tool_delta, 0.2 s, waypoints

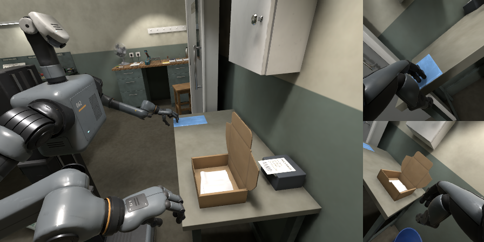R -73 399 256, 30 94 16, 83 -34 43, 28, tips 16 25 124, 26 69 125, 6 69 124, -15 70 121. L -115 584 1080, 35 94 4, -93 35 -10, 52, tips 17 -13 123, 27 -82 125, 6 -83 125, -13 -40 67. Base. Camera 589, -4 47 88, 100 8 0

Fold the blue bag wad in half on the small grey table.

R499500500500500500501t500500500i500500500m500499500r500500500 L499509496500500500493t500496500i500505500m500505500r500500500 B500500500
